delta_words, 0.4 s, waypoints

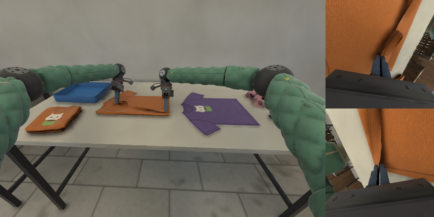R 18 413 647, -1 79 -62, 3 62 79, 5. L -296 413 739, -2 79 -61, -2 -61 -79, 3. Base. Camera 442, 0 53 85, 100 0 0

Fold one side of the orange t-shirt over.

R up 6 near 7 open 19 L up 5 near 7 tipaway 0 open 25 B500500500
